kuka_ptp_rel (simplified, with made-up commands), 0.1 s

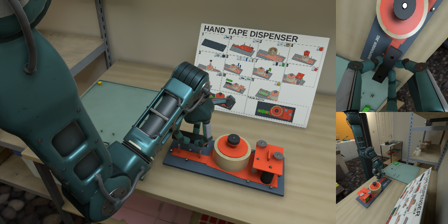R joints -27 3 113 13 -79 161, 398 187 95, 0 0 -100, -68 -74 0, 27, tips 0 -33 153, 14 8 150, -14 8 149. Torso joints 747. Base. Camera 138 -265 614, 30 72 -63, 92 -39 -1

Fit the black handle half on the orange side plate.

PTP_REL {A1 -0.01, A2 -0.10, A3 -0.09, A4 0.00, A5 0.20, A6 -0.04}
GRIP(12.1)
SET_torso({t1 -3.2})
